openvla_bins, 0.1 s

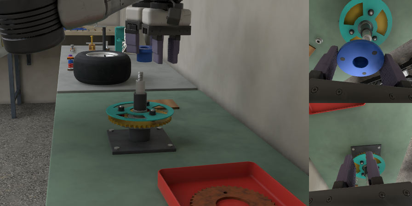R 24 -100 914, -2 96 26, -95 5 -29, 23. L -26 -150 1113, -2 96 27, -69 18 -70, 78. Base. Camera 418, 3 -96 -27

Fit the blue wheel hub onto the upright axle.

128 128 128 128 128 128 61 126 139 130 128 128 128 187 128 128 128
